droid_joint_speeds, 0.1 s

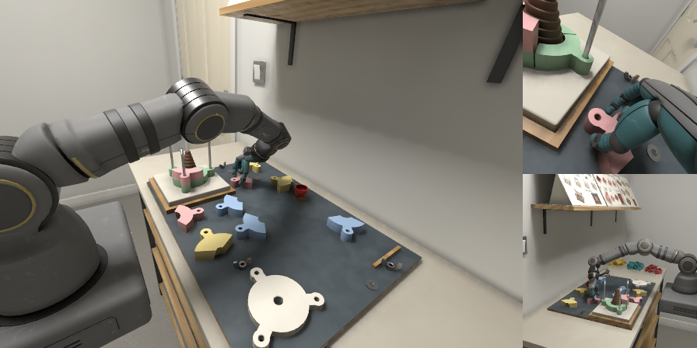R joints 1 68 29 54 15 68 -75, 518 232 37, -33 2 -94, 6 100 0, 20, tips 12 16 104, 13 62 105, 5 37 63. Torso joints 571. Base. Camera 169 -379 409, 53 72 -45, 82 -57 5

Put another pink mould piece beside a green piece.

[0.01, 0.01, 0.00, 0.02, 0.00, -0.02, -0.02, 0.78, -0.001, 0.029, 0.000, 0.000, -0.024, 0.001, 0.000, 0.000, 0.000, 0.000, 0.000, 0.000, 0.00]
